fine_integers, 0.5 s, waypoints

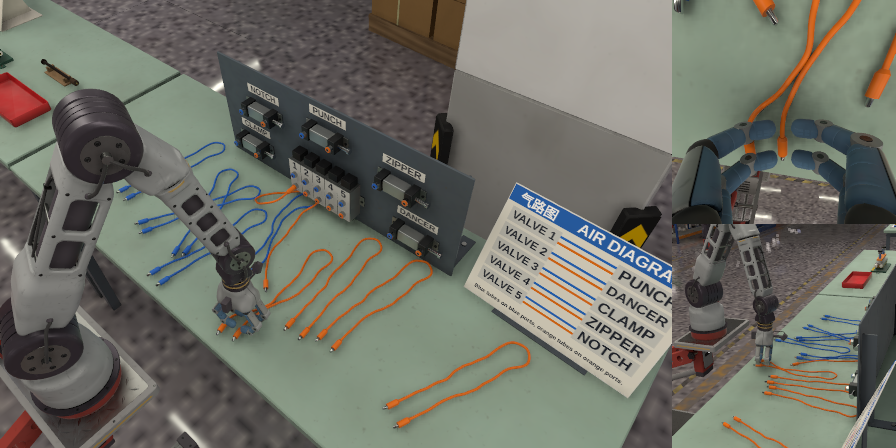R 613 -132 20, -9 -2 -100, 25 -97 -1, 14, tips 18 -15 130, 18 15 131, -18 15 131, -18 -15 130. Base. Camera 278 -740 1089, 50 45 -74, 65 -76 -2
61297,-13209,1988,31066,4009,-1475,1434,1818,-1517,13049,1842,1517,13055,-1842,1515,13054,-1842,-1517,13036,0,0,0

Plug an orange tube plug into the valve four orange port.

61263,-13179,-81,31063,3904,-1308,1461,1819,-1547,13038,1842,1548,13021,-1842,1506,13061,-1842,-1508,13043,-2,-2,0
